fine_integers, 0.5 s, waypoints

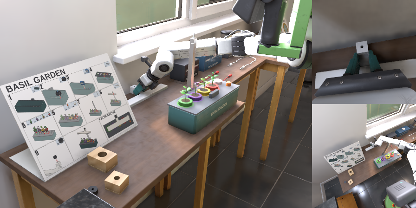R 990 -231 20, 62 -16 -77, -25 -97 0, 30. Base. Camera 423 976 604, 33 -83 -44, -93 -38 2
99027,-23063,1957,28505,-3687,10354,2953,0,0,0

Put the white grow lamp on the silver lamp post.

98286,-23335,5090,28499,-3699,10355,1538,9,-18,3
